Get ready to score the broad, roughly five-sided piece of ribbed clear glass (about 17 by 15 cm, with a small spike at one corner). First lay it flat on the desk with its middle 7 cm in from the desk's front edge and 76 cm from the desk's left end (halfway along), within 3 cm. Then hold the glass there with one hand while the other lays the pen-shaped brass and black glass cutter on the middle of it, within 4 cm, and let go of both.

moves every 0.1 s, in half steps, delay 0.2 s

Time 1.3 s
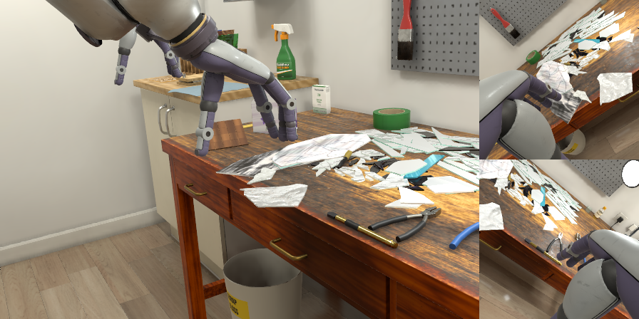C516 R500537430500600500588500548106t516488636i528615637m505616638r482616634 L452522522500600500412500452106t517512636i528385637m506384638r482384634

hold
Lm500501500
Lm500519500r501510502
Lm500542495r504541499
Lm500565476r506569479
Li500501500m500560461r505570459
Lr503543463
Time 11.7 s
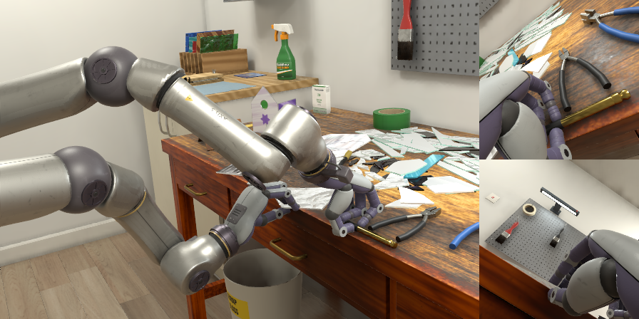C516 R518591496578531554525405518000t517546636i523562638m506563637r488559633 L546596463503600502422504437000t517462612i524438613m505465594r489471584

L500474500m500502495r500501495
L500468500t501492495m500501495r500501495
L499468504m500501495r500501495
L499476504m500501495r500500495
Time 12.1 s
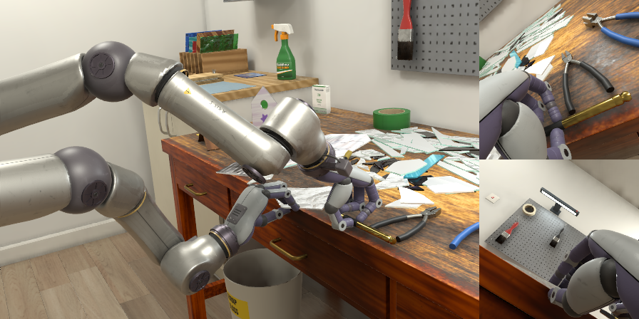C516 R518591496578531554525405518000t517546635i523562638m506563637r488558633 L545592463503600502422503437000t517462614i524439614m505468588r489472578

Lm500501495r500500496
L500496500
Lm500500497r500500498
hold
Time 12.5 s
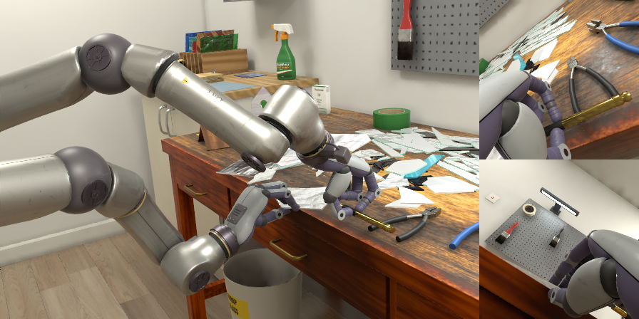C516 R518591496578531554525405518000t517546635i523562638m505563637r488558633 L545588464503600502422503437000t517461614i524439614m505469582r489473572

L500498506m500499497
L503496517500504500500
L502494537500508500500
L499492559500512500500
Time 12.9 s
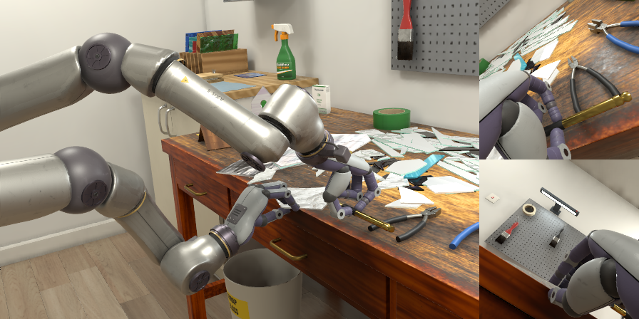C516 R518591496578531554525405518000t517546635i523562638m506563637r488558633 L545588464503600502422504438000t517461614i524439614m505468579r489472571

L493492579500516500500
L486492592500520500500
L479496596500524500500
L474498597500524500500
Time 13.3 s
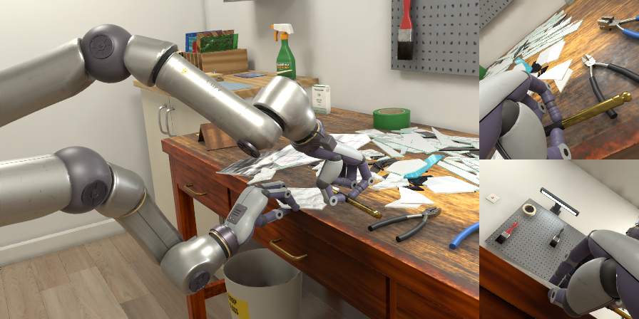C516 R518591496578531554525405518000t517546635i523562638m505563637r488558633 L544587478503600502416504446000t517461614i524439614m505468578r489472571

L471504594500524500500
L467508587500522500500
L470516576500518500500
L476524556500514500500
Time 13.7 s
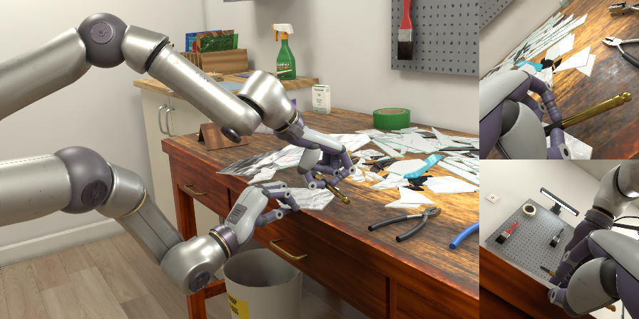C516 R518591496578531554525405518000t517546635i523562638m505563637r488558633 L538587498503600501408503462000t517461614i524439614m505468578r489472571

L482530536500510500500t500492493i499507495
L491526517
L499522504
L501514501
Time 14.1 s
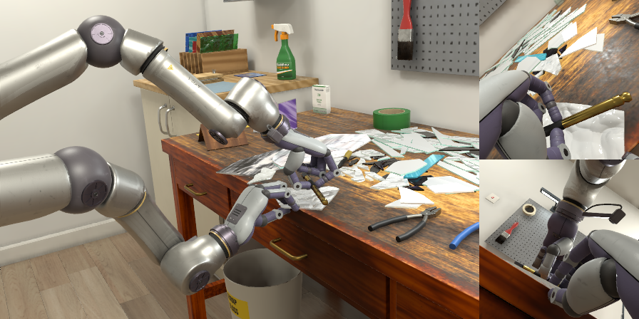C516 R518591496578531554525405518000t517546635i523562638m506562637r488558633 L533592509503600501404503471000t517461614i524439614m505468578r489472571

Rt501514495m500496499 L501508501
hold
hold
hold
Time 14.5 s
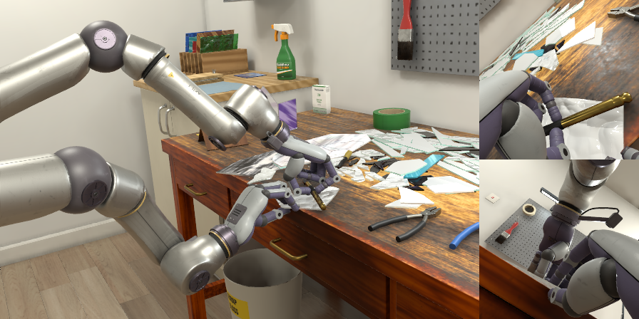C516 R518591496578531554525405518000t517546636i523562638m505562637r488558633 L533595509503600501404503471000t517461613i524439614m506468578r489472571

Lt501494496i500506497
Lt500498498i500502499
Lt500501500i500499500
Lt500502500i500499500
Lt500503501i500499499
Lt500503501i500498499
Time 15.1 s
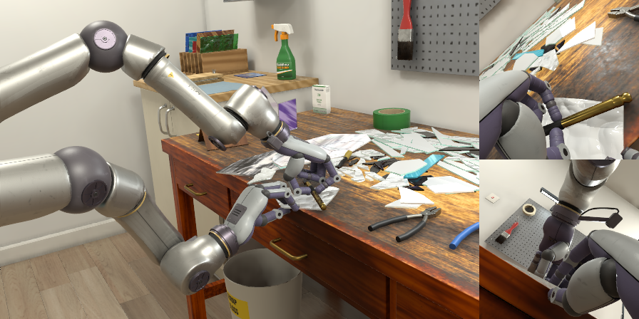C516 R518591496578531554525405518000t517546636i523562638m505562638r488558633 L533595509503600501404503471000t517461613i524437614m506468578r489472571

Lt500505501i500494500m500500503r500500503
Lt501505500m500498510r500499510
Lt501505500m500498510r500499510
Lt501503499i500499500m500497510r500498510
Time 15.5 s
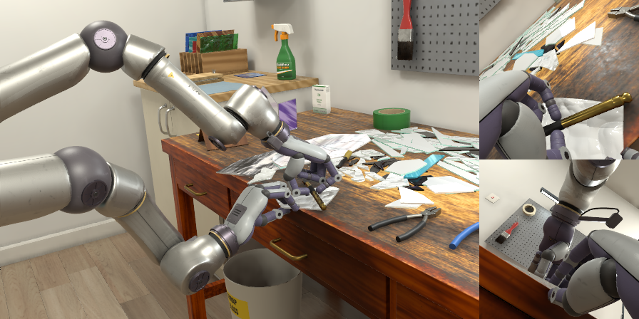C516 R518591496578531554525405518000t517546636i523562638m506562638r488558633 L533595509503600501404503471000t517464614i524435614m505468579r489473571

L500500500m500497509r500498508
L500494500m500498508r500498507
L500488500t500498500m500499507
L499476499
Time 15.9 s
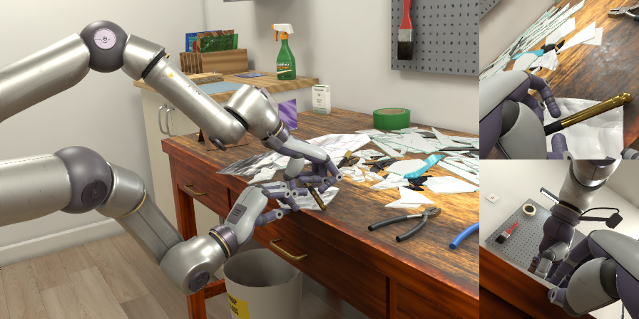C516 R518591496578531554525405518000t517546636i523562638m506562638r488558633 L533595509503600501404503471005t517469613i525431614m506465591r489471584

L496470499
L496468499
L496476499
L497480497500502500500
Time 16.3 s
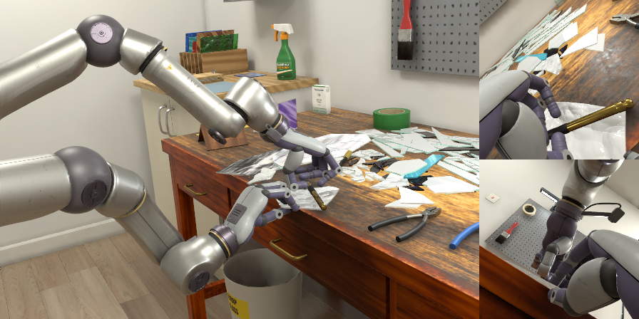C516 R518591496578531554525405518000t517546636i523562638m505562638r488558633 L533590509503600501404504471003t518467613i525431614m506464598r489470588

L499488499
hold
hold
hold
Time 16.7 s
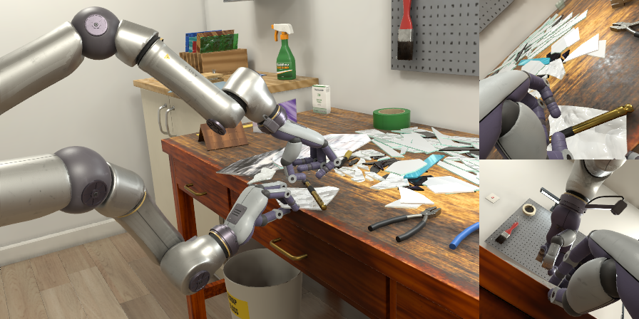C516 R518591496578531554525405518000t517546636i523562638m506562638r488558633 L533586509503600501404504472003t518467613i525431614m505464598r489470588

Rt500507498i500495499m500498499 L496498501t500505501i501494500
Rt499500500i500501500m500501500 L490492504t500510503i501488500
Rt500499500r500501500 L483486508t500510503
Rt500499500i500502500m500502500r500502500 L474482508
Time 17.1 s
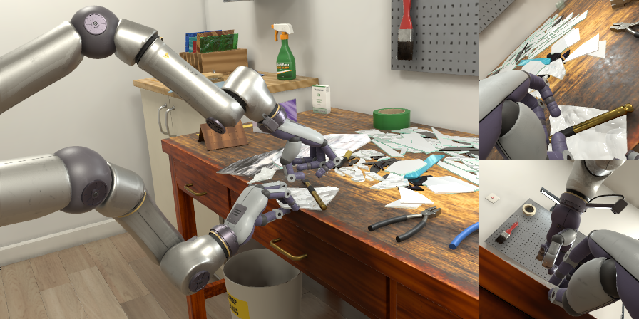C516 R518591496578531554525405518000t516546636i523562638m506563638r488558633 L532586509503600501404504472007t518469613i525428614m505464598r489470588

Rt500498500i500502500m500502500r500503500 L466476511
Rt500497500i500503500m500503500r500504500 L460470513
R496498496500500503500t500489500i501509500m500508500r499508500 L457468516
R489498491499500504500t500484500i501513500m500513500r499513500 L457468513
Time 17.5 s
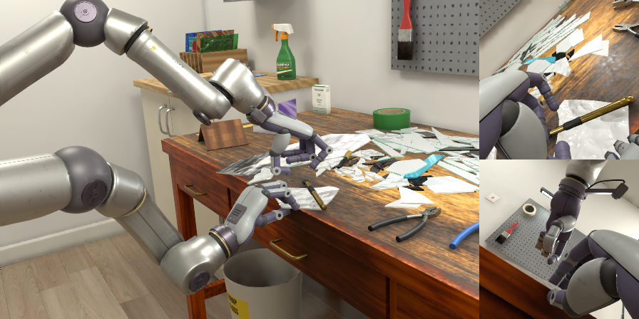C516 R518591496578531554525405518005t516544636i524565638m505565638r487560633 L526581511504600501404504472020t517478616i526419614m505464598r489470588

R479498487494500508500t500483500i501512500m500512500r498517500 L462472512
R472498483491500511500 L467476512
R468496478491500514500 L473482509
R466498477490500515500 L480486505
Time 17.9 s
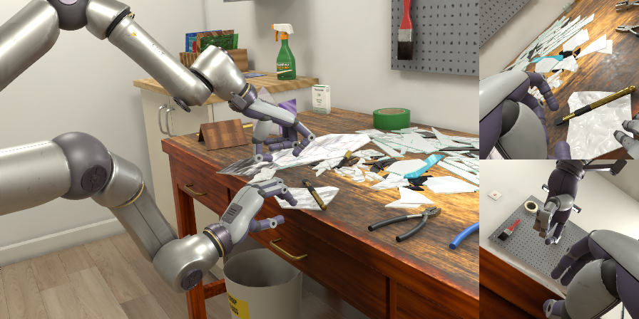C516 R515591493577536553530407521034t516527636i525578638m506578638r486575634 L518574514504600501404504472020t517478616i526419614m505464598r489470588

R469496480490500513500 L486490503
R476498484493500510500 L491494503
R483498488496500507500 L496498501
R490500493497500506500
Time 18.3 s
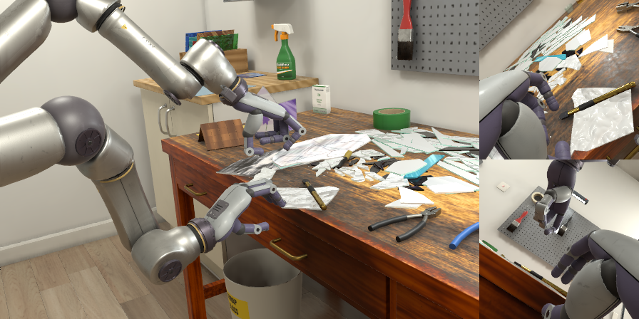C516 R508590489573547550538412527039t516524636i525579638m505579638r486580633 L514571515503600501404504472020t517478616i526419614m506464598r489470588

hold
R499500499 L500500500
hold
hold
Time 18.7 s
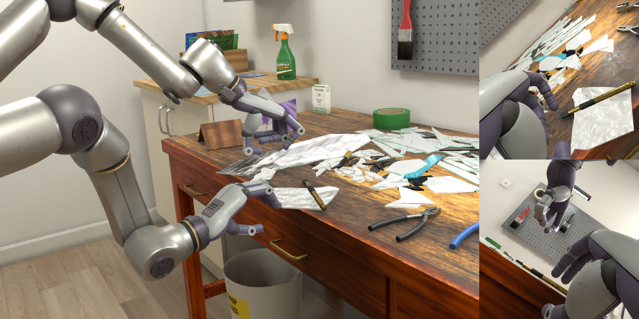C516 R506590487571550550541413528039t516524636i525579638m505579638r486580633 L513571515503600501404503472020t517478616i526419614m506464598r489470588

hold
hold
hold
hold
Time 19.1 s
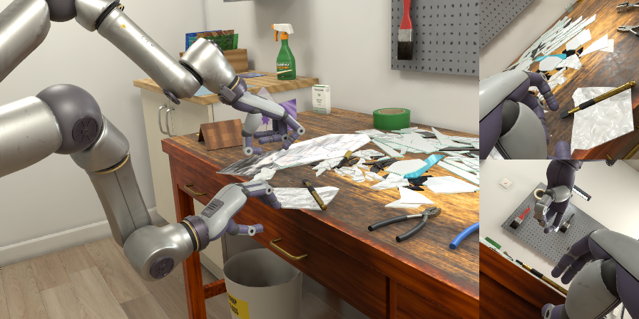C516 R506590487571550550541413528039t516524636i525579638m505579638r486580633 L513571515503600501404503472020t517478616i526419614m505464598r489470588

hold
hold
hold
hold
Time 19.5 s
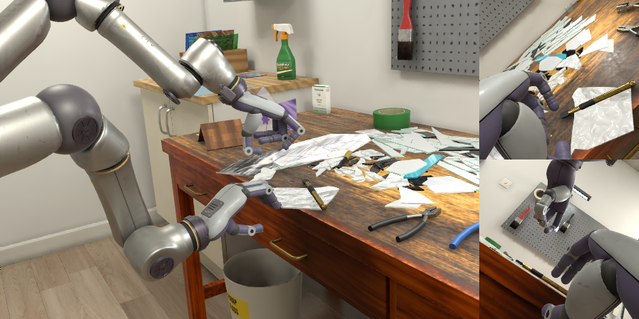C516 R506590487571550550541413528039t516524636i525579638m505579638r486580633 L513571515503600501404503472020t517478616i526419614m505464598r489470588

done
